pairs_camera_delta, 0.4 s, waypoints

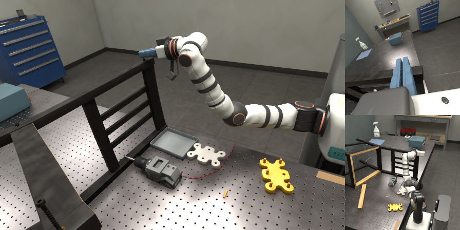R -105 -220 821, -85 -2 53, 46 -51 72, 3. Camera 627, -10 -82 -56

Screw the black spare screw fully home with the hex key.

position x=-3 y=-4 z=-1 rotation rx=-6.1 ry=-22.8 rz=-12.9 grip=-3
